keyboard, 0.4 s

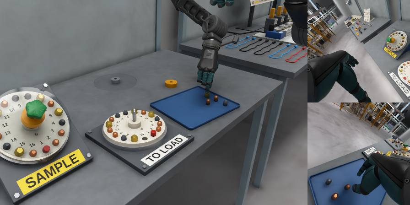R 205 429 936, -1 100 0, -34 -1 -94, 16, tips 15 25 124, 15 69 126, 6 44 74, -10 40 66. L 157 71 589, 0 100 0, 68 0 73, 96, tips 15 12 123, 21 -106 124, 4 -106 125, -13 -107 122. Base. Camera 507, 1 47 88, 100 -1 0

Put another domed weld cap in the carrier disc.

R> d4 f23 w4 q1 x1
